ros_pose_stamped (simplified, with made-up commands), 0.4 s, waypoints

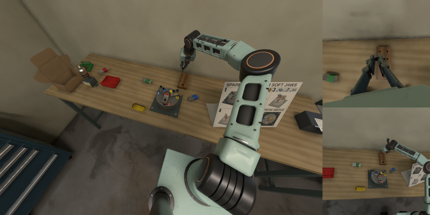R 740 213 984, 42 10 -90, 25 -97 1, 12. Base. Camera -13 156 1516, 52 17 -84, 31 -95 0
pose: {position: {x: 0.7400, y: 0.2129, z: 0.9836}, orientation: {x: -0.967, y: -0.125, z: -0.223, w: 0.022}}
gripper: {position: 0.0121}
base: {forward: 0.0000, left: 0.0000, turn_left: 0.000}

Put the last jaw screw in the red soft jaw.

pose: {position: {x: 0.6018, y: 0.2335, z: 1.0364}, orientation: {x: -0.969, y: -0.110, z: -0.220, w: 0.020}}
gripper: {position: 0.0003}
base: {forward: 0.0000, left: 0.0001, turn_left: 0.000}
